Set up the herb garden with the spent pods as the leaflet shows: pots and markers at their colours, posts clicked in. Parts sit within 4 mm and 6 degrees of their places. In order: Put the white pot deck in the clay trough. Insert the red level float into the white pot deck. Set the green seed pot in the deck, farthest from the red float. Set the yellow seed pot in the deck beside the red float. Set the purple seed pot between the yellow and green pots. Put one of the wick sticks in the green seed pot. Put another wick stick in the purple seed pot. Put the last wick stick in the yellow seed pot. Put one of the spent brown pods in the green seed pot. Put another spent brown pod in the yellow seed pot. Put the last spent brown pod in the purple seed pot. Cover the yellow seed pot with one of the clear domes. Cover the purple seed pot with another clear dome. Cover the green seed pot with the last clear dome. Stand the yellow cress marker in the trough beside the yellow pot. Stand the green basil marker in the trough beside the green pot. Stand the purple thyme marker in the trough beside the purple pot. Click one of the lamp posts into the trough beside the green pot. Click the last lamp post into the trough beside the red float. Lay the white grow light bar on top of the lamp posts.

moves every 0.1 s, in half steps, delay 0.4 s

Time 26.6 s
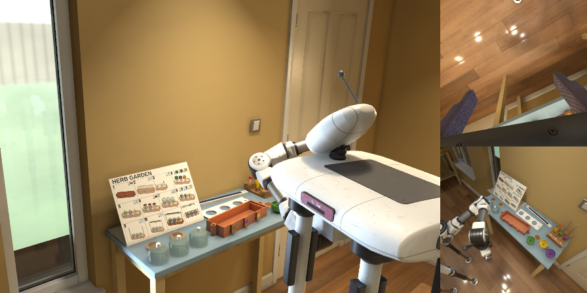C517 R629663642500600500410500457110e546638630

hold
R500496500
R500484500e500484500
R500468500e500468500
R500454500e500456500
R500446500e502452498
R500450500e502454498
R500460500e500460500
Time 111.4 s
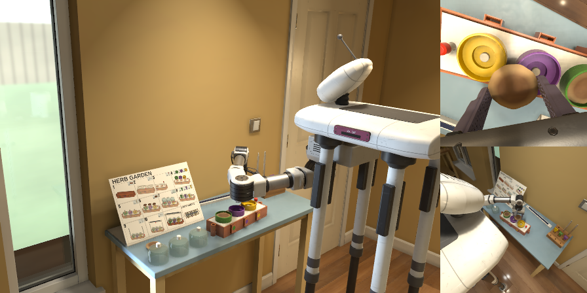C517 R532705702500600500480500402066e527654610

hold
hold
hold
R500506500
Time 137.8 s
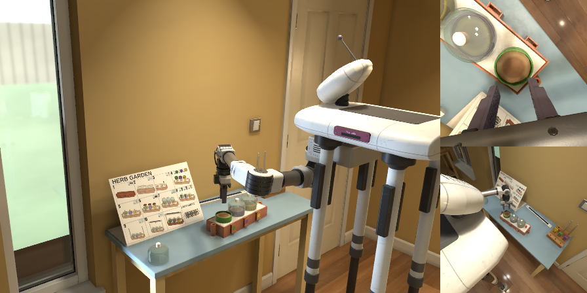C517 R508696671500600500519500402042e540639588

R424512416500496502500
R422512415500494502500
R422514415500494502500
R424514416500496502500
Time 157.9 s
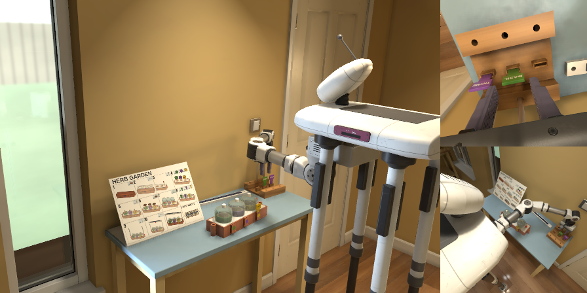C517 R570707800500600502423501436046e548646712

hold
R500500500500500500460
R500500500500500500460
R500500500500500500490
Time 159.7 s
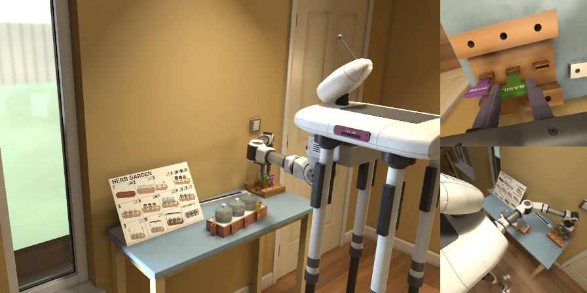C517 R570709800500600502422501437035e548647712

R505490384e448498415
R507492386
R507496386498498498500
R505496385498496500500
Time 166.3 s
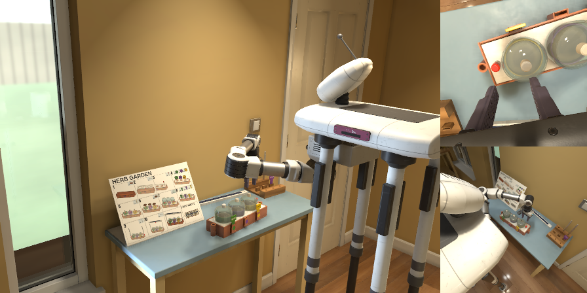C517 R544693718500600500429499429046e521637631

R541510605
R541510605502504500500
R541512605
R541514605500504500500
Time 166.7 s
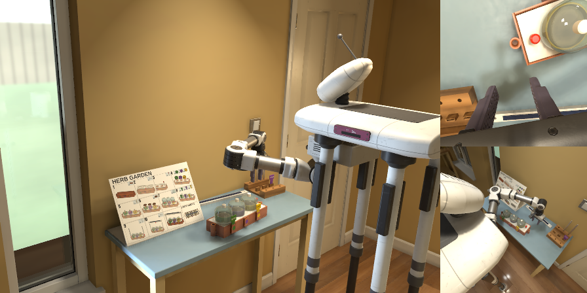C517 R553695740500600499428499431046e520636657

R541512605
R539514605502504500500
R539516605
R539518605502504500500
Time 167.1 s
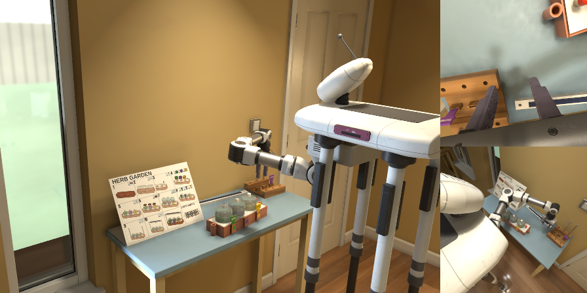C517 R562697762500600500426500433046e526638680

R539520605502504500500
R537522601
R532528584502502500500
R523530560502502500500
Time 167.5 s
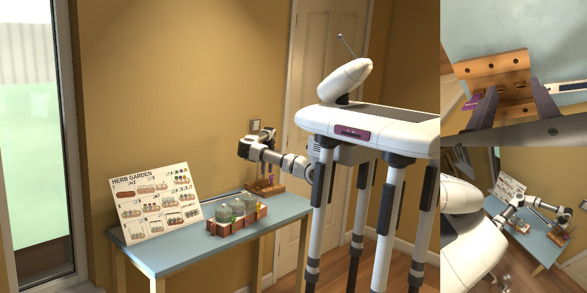C517 R570699782500600500424500434046e538640701

R509520532
hold
hold
R498500500
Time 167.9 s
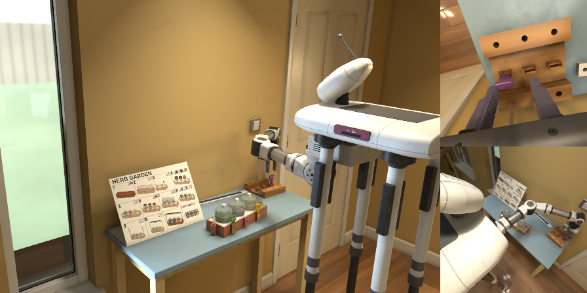C517 R580704805500600500423500436046e555644718

R500506502
R500530502
R500554500500502500496
R500548500
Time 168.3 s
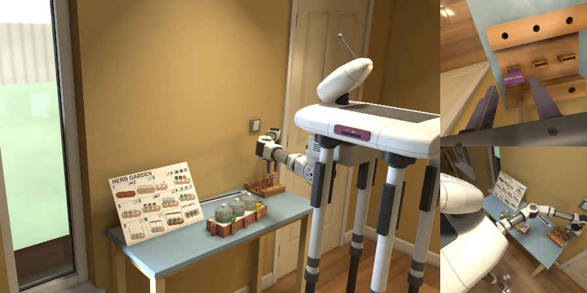C517 R581706809500600501423501437046e559645721

R500524500500500500500
R500506500
hold
R500500500500500500460
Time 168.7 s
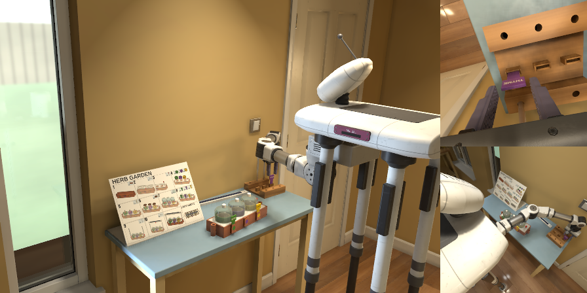C517 R581710809500600501423501437046e559648721

R498500500500500500460
R500500500500500500490
R500500500500500500490
R500500500500500500490
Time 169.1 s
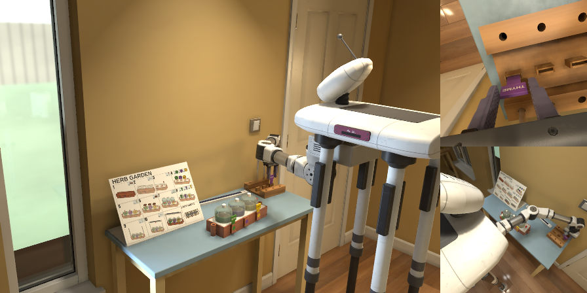C517 R581715809500600501422501437042e560650721

hold
hold
hold
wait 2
R500474500
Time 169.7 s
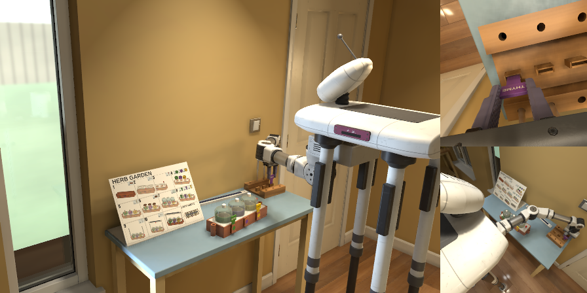C517 R581715809500600501422501437035e559650721

R501450496
R498438471
R495444441500498500500
R489454413500496500500e423476432
R487466395e419484419
R487474387498496500500
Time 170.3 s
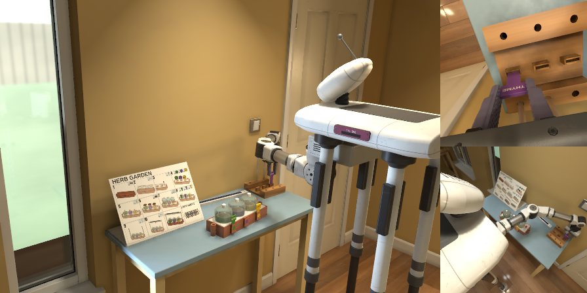C517 R581710809500600502422501437035e559647721

R487478385
R489480383498496498500
R489484383498496498500
R485484384498496500500
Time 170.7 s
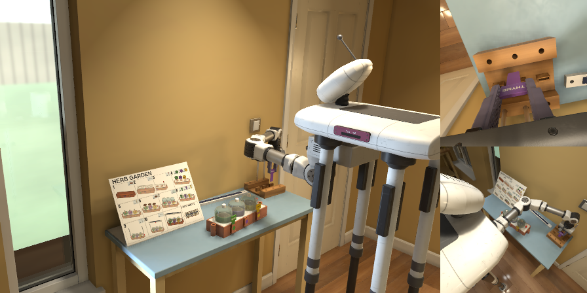C517 R579700789499600502424501435035e544642708

R481482386498496500500
R479482386
R475482385498496500500
R471484386498496500500
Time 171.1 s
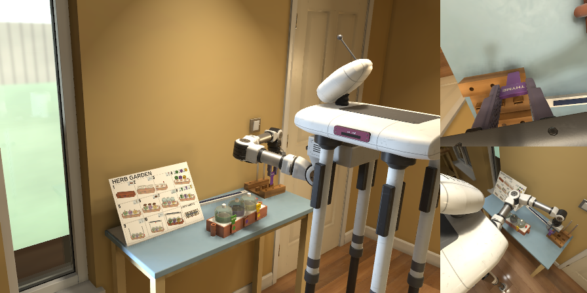C517 R576697768500600502425501433035e531638689

R466482390498496500500
R460482391498496500500
R456480392498496500500
R451480396498496498500
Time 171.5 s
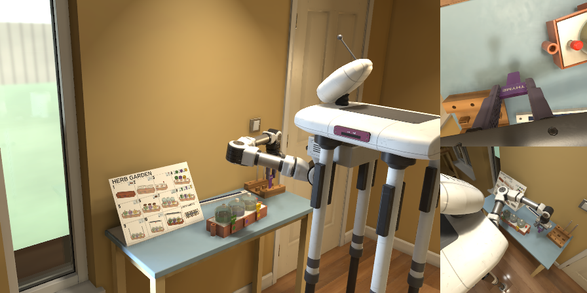C517 R571693741499600501427500431035e523635668

R447482397498496498500
R442484400498494500500
R438486402
R438496402498496500500
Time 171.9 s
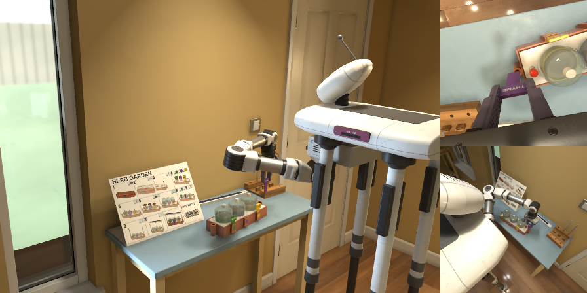C517 R562689719499600501429500429035e520634642

R438512404500496500500
R444540415500496500500
R454564428
R472572455498498502500
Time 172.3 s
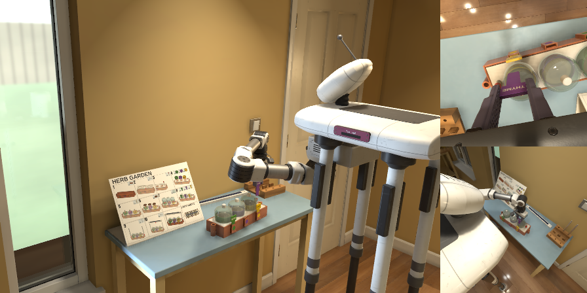C517 R551686701500600500431500427035e525636615

R485566478
R495540493
hold
R500502500
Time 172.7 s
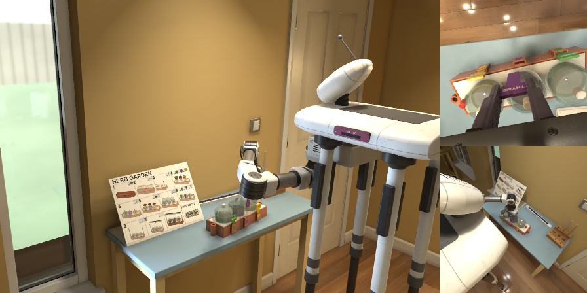C517 R539695682500600501433501426035e536644593

hold
hold
R500508500
R500518500500500498500
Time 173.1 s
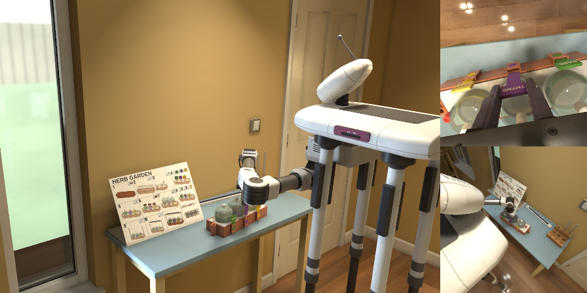C517 R538702681500600500433500425035e538649591

R500522500
R500522500
R500522500
R500524500e502522498
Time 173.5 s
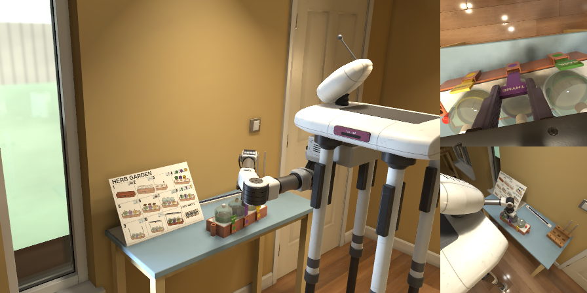C517 R538703681500600500433500425035e538649591

R500524500e502522498
R500522500e500510500
R500522500e500506502
R500520500e502512498
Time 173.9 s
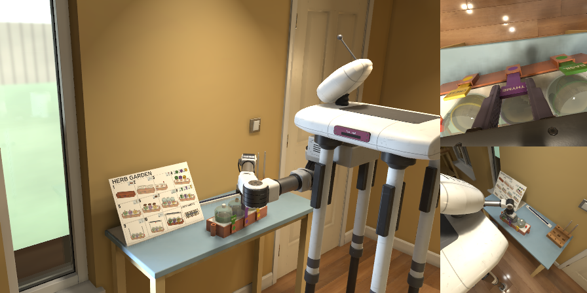C517 R538708681500600500433500425035e538651590

R500514500e502510498
hold
hold
hold
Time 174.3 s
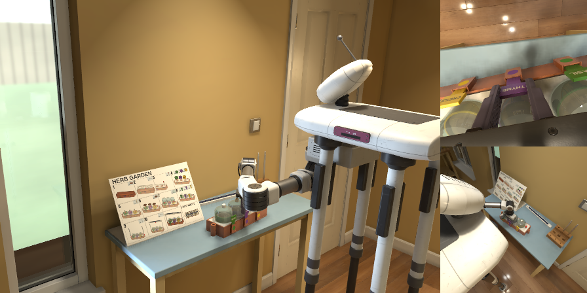C517 R538712681500600500433500425035e538655590

R500500500500500500511
hold
hold
hold
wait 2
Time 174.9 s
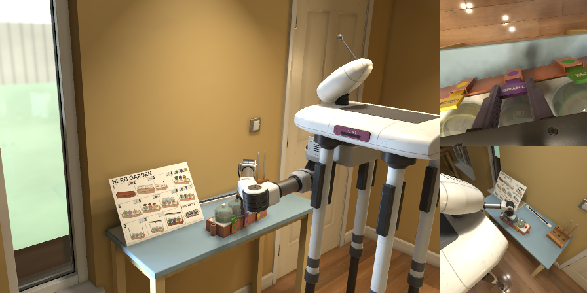C517 R538714681500600500433501425035e538656590

hold
hold
hold
hold
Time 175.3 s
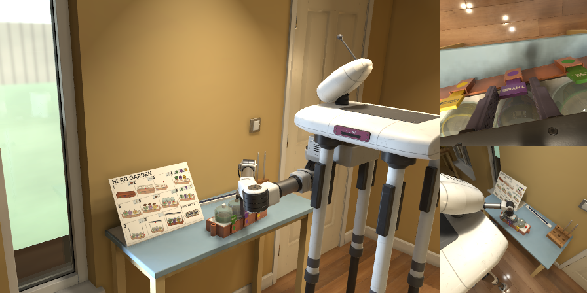C517 R538714681500600500433501425046e538656590

hold
hold
R500496500
R500470502
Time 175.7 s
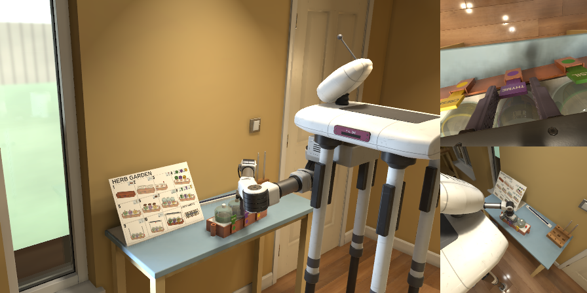C517 R538714681500600500433501425046e538656590

R501440506500500500496
R505418523
R509414546502500502494
R514422571
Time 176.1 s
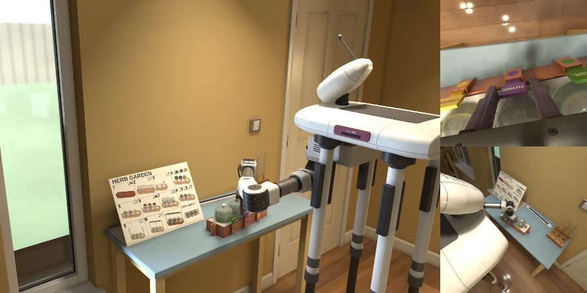C517 R538713681501600500433501425046e538656590

R515434585504500503500
R518446596504500503500
R520454598504500503500
R519462602503500505500
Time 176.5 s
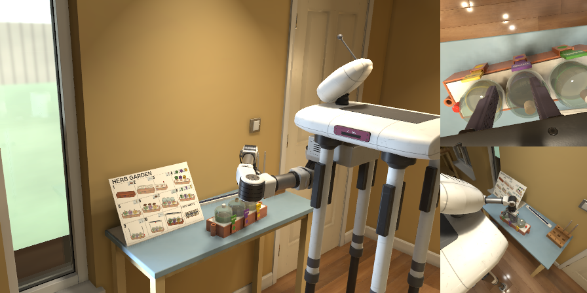C517 R539697687499600501433500425041e534647595

R519466604503500505500
R521470604504500503500
R521472604504500503500
R520476606505500505500
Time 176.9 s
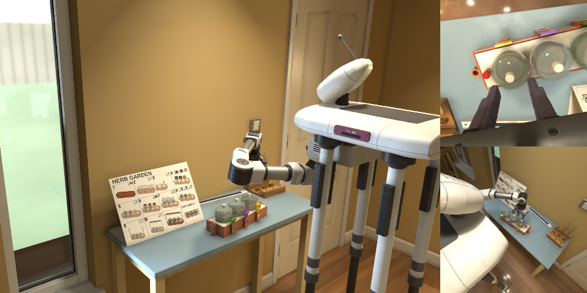C517 R543686707497600503433500425040e525639615

R520478606505500505500
R520480606505500505500
R520480606
R520482608503500505500
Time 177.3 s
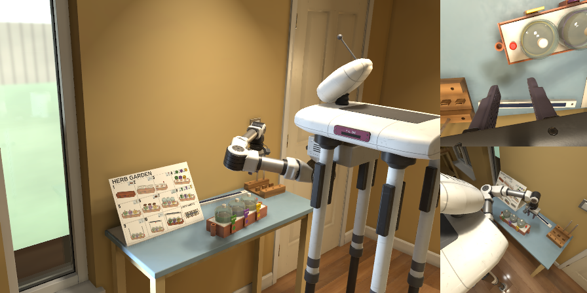C517 R547679729494600505434500425040e521632639

R520484608505500505500
R518486608505500505500
R518488608505500505500
R518490608
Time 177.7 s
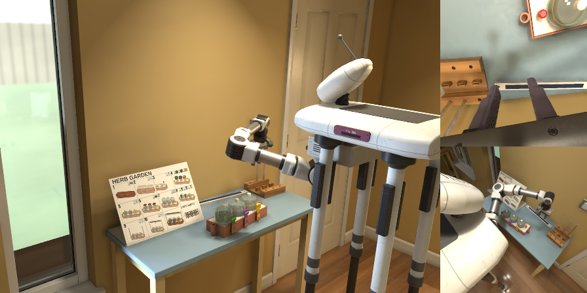C517 R552675748492599507434500425040e523628661

R518492610505500505500
R516498610505500505500
R516504610505500505500
R512514607503500505500
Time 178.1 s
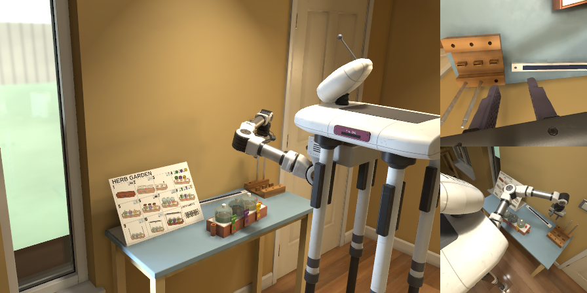C517 R557672774488599510434500425040e530625682

R509526600503502505500
R503540577
R497544550504500503500
R494532523
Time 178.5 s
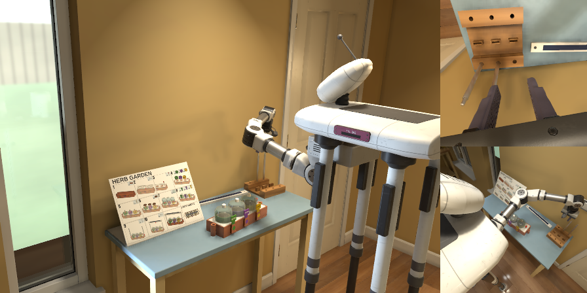C517 R561671797486598513434500425040e542625702

hold
hold
hold
hold
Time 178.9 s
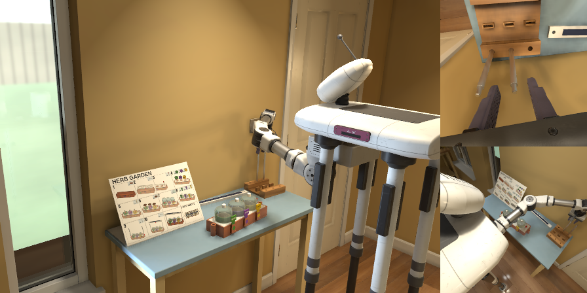C517 R562678812484598514434500425040e554630715

R496520501
R493540505
R493552507
R493552509
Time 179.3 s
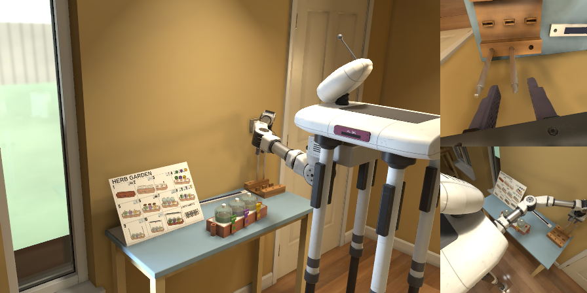C517 R561679812484598515434501425040e554631715

R493548507
R493540505500500500478
R495528503
R496516501
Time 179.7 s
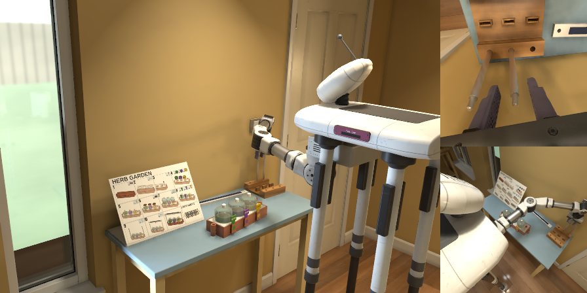C517 R560685813484598515434501425040e554634716

R498506502
hold
hold
R500500500500500500482
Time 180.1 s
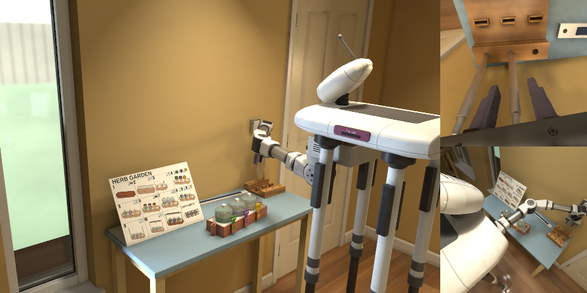C517 R559694814484598515434501425040e554639716

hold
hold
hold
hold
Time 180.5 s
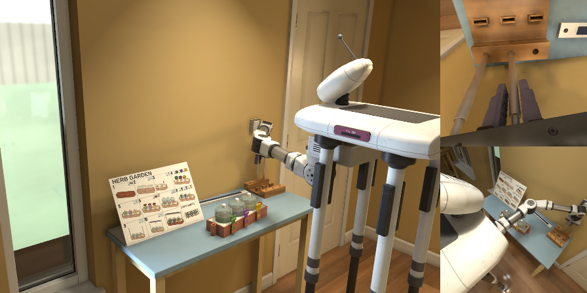C517 R559695814484598515434501425012e554639717

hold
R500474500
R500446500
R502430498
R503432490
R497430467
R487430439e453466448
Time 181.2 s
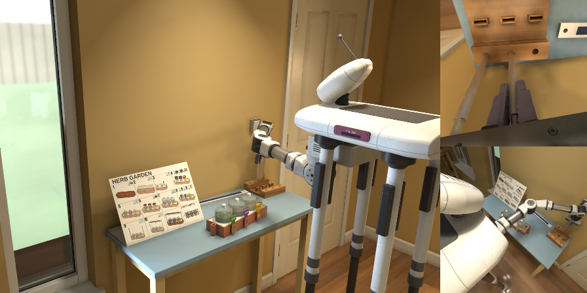C517 R559694814484598515434501425011e554638717

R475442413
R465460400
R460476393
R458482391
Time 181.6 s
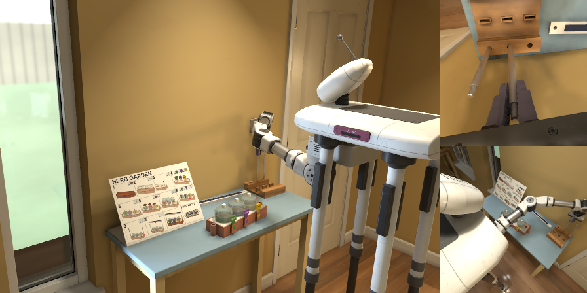C517 R559680813484598515434501425011e553631714

R458484391
R458484391
R458484391
R456484392
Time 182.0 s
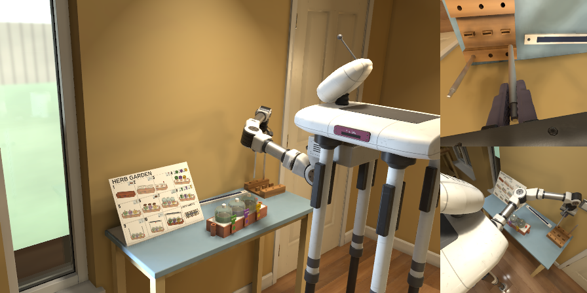C517 R552670792484597515434501425011e538625697

R456486392
R458484391
R458484391e486506391
R458484391e492512392
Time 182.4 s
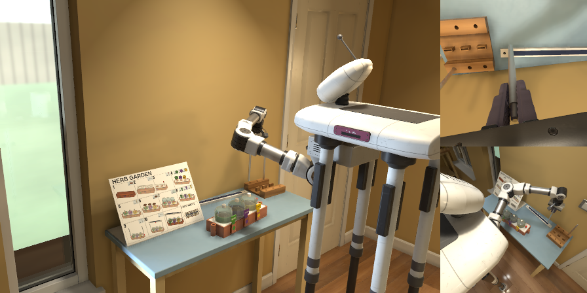C517 R543666769484598515434500425011e527623675

R456484390
R456484390
R458484392
R458484392
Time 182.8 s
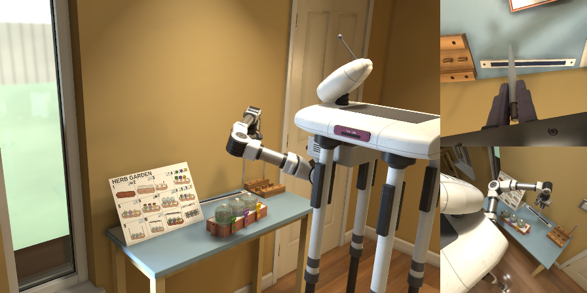C517 R535663750484598515434500425011e523623652

R458484392
R456484392e538498395
R458484392e548486398
R458482392e549496406
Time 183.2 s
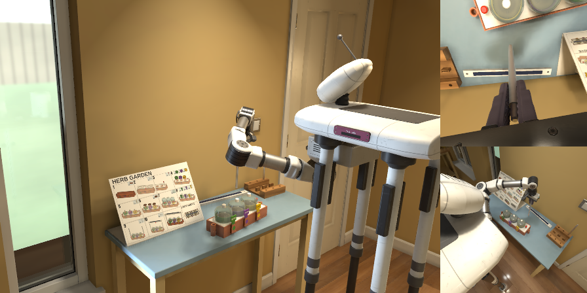C517 R525660724484598514434500425011e524625629

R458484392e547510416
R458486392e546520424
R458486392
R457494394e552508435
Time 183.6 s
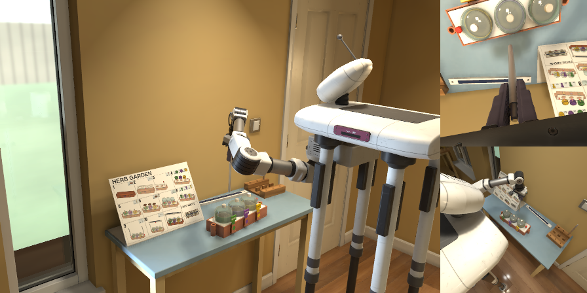C517 R515656702484598514434500425011e531625607

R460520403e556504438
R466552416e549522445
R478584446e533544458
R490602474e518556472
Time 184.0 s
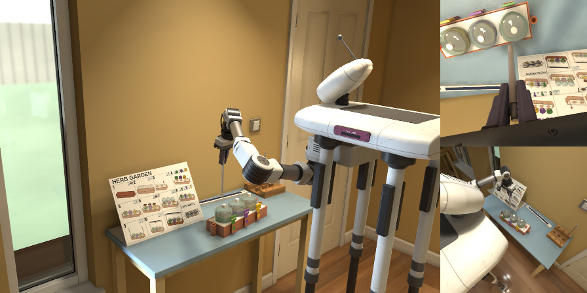C517 R506653680484598514434500425011e540629591

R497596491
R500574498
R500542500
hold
